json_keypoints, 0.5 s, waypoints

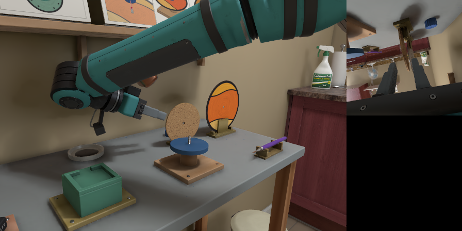R 617 285 106, 8 -92 -39, 100 9 0, 29. Camera 38 544 265, 86 -45 -25, -46 -89 2
{"arm": {"points": [607.1, 394.9, 152.3, 592.8, 282.6, 105.4, 641.6, 287.0, 105.6]}}

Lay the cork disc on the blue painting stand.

{"arm": {"points": [609.8, 381.3, 145.4, 599.0, 269.3, 98.6, 641.4, 273.2, 98.8]}}
